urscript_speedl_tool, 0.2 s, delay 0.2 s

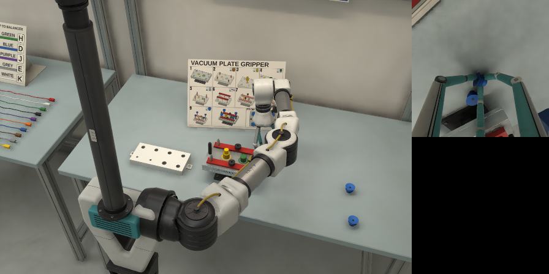R 215 1228 1206, 7 97 -22, 29 -23 -93, 19, tips 0 -16 198, 13 8 198, -14 8 198. Base. Camera 1246, -2 68 73, 100 2 0

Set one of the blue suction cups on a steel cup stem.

speedl(in_tool([-0.001, 0.001, -0.013, 0.00, 0.00, 0.00]), a=5)
rq_move(250)
set_thumb([0.000, 0.000, 0.000])
set_index([0.000, 0.000, 0.000])
set_middle([0.000, -0.005, -0.005])
set_base([0.000, 0.000, 0.00])
